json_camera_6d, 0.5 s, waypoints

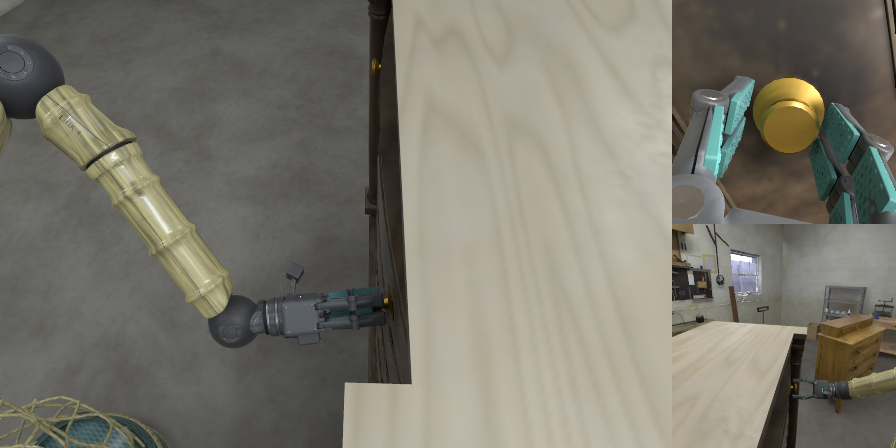R 61 136 755, 99 -11 -1, -1 0 -100, 57. Camera 772, -6 -59 -81
{"arm": {"position": [0.061, 0.136, 0.755], "rotation": [-0.115, -0.993, 0.001, -0.006, -0.001, -1.000], "gripper": 0.057}}

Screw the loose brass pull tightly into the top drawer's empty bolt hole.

{"arm": {"position": [0.060, 0.139, 0.755], "rotation": [-0.044, -0.499, 0.865, -0.100, -0.860, -0.501], "gripper": 0.031}}
